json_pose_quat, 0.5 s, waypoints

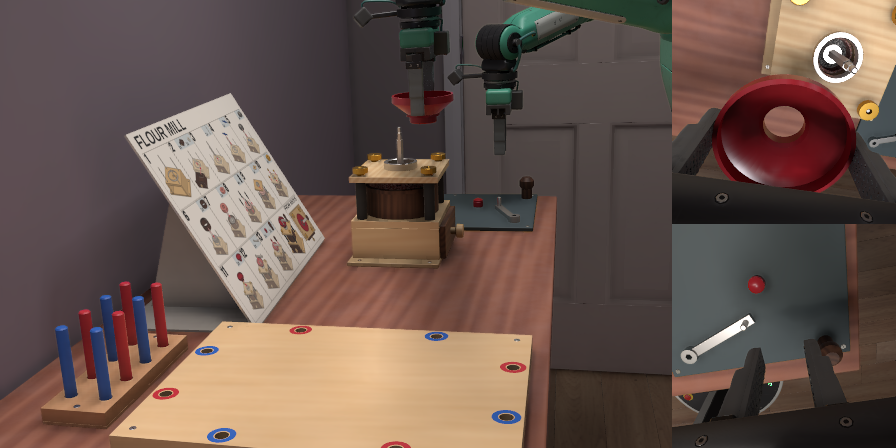R 423 -373 926, 0 0 -100, -1 -100 0, 33. L 524 -9 1067, -1 0 -100, -1 -100 0, 99. Base. Camera 317 1379 1253, 24 -93 -26, -97 -24 -6
{"right": {"position": [0.423, -0.373, 0.926], "rotation": [0.001, -1.000, 0.003, 0.001], "gripper": 0.033}, "left": {"position": [0.524, -0.009, 1.067], "rotation": [0.002, -1.000, 0.006, 0.007], "gripper": 0.099}, "base": [0.000, 0.000, 0.000]}

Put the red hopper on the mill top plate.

{"left": {"position": [0.574, -0.062, 1.056], "rotation": [0.001, -1.000, 0.006, 0.004], "gripper": 0.094}}
